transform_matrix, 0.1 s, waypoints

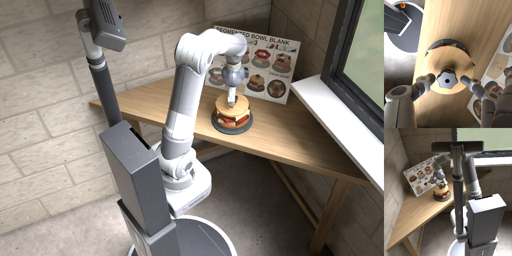R 500 191 146, 0 0 -100, 73 69 0, 57, tips 0 -41 175, 30 125 157, 0 39 178, -30 122 159. Base. Camera -348 -732 1355, 37 55 -75, 79 -61 -6
matrix: -0.686 0.728 0.002 0.500 0.728 0.686 0.003 0.191 0.000 0.003 -1.000 0.146; gripper: 0.057; thumb: 0.000 -0.041 0.175; index: 0.030 0.125 0.157; middle: 0.000 0.039 0.178; ring: -0.030 0.122 0.159
base: 0.000 0.000 0.000

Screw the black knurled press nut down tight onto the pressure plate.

matrix: -0.686 0.728 0.002 0.500 0.728 0.686 0.002 0.191 0.001 0.003 -1.000 0.145; gripper: 0.048; thumb: 0.000 -0.041 0.176; index: 0.030 0.126 0.157; middle: 0.000 0.038 0.178; ring: -0.030 0.125 0.156
